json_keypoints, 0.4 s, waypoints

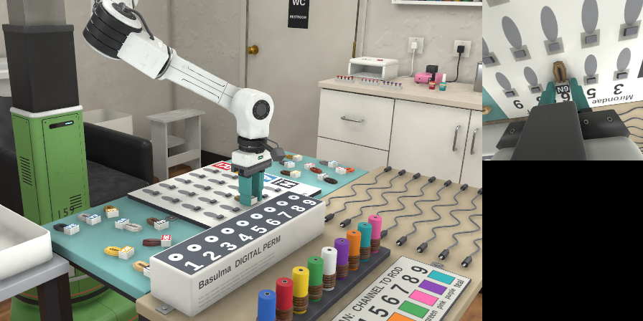R 803 4 28, 0 0 -100, 0 100 0, 32. Base. Camera 1502 -888 494, -60 73 -31, 77 64 2
{"arm": {"points": [802.9, 4.1, 148.0, 803.1, -21.8, 27.9, 803.0, 30.4, 28.0]}, "base": [0.0, 0.0, 0.000]}

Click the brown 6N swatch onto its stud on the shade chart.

{"arm": {"points": [796.8, 4.3, 148.9, 802.9, -21.7, 29.0, 802.8, 30.5, 29.0]}, "base": [0.2, 0.0, 0.000]}
